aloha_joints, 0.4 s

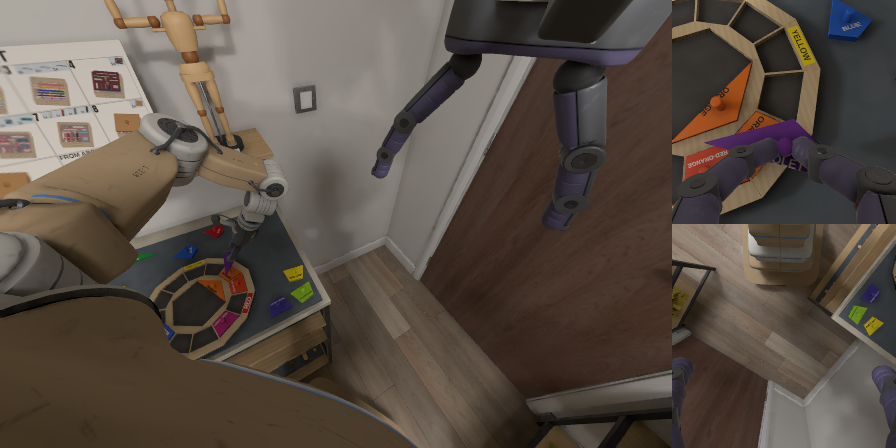R joints 151 -17 -137 55 77 99 -148, 283 24 530, 0 0 -100, 0 100 0, 126, tips 0 -74 146, 0 74 147. L joints 87 41 -128 77 -84 -2 -12, 292 527 88, -35 45 -82, 78 63 1, 7, tips 0 13 145, 0 -11 146. Torso joints 601. Base. Camera 87 42 651, 61 33 -72, 48 -88 0
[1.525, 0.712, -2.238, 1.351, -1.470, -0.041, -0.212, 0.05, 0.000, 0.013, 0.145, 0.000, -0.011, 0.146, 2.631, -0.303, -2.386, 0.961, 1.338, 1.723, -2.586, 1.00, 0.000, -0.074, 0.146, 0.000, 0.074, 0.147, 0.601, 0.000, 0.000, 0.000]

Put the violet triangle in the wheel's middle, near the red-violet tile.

[1.571, 0.804, -2.344, 1.371, -1.406, 0.317, 0.234, 0.00, 0.000, 0.004, 0.141, 0.000, 0.004, 0.140, 2.631, -0.302, -2.385, 0.961, 1.336, 1.724, -2.587, 1.00, 0.000, -0.074, 0.146, 0.000, 0.074, 0.147, 0.601, 0.000, 0.000, 0.000]
